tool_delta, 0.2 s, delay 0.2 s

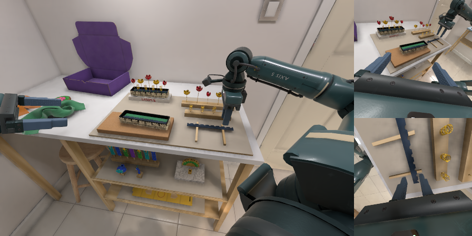R 180 318 420, 1 100 -1, 17 0 99, 32. L -317 213 312, 71 38 59, 63 0 -77, 110. Base. Head -35 37. Camera 1185, 0 60 80, 100 0 0

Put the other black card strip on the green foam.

R478504503500500499500 B500500500
